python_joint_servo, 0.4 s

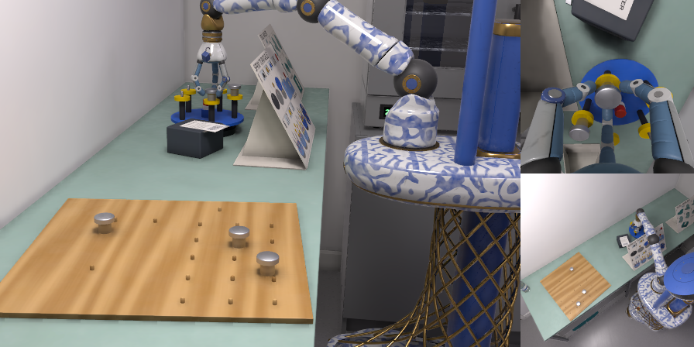R joints 15 52 -9 48 8 80 8, 640 -196 149, 1 1 -100, 86 -50 0, 41, tips 0 -27 147, 25 15 146, -25 15 146. Torso joints 583. Base. Camera 257 1701 530, 11 -94 -32, -99 -13 2
arm.servo_j([0.267, 0.907, -0.152, 0.841, 0.133, 1.398, 0.144])
arm.gripper.move(0.041)
arm.move_thumb(0.000, -0.027, 0.147)
arm.move_index(0.025, 0.015, 0.146)
arm.move_middle(-0.025, 0.015, 0.146)
torso.move(0.583)
base.move(0.000, 0.000, 0.000)

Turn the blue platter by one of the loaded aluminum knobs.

arm.servo_j([0.267, 0.906, -0.152, 0.837, 0.133, 1.403, 0.144])
arm.gripper.move(0.046)
arm.move_thumb(0.000, -0.031, 0.147)
arm.move_index(0.027, 0.016, 0.146)
arm.move_middle(-0.027, 0.016, 0.146)
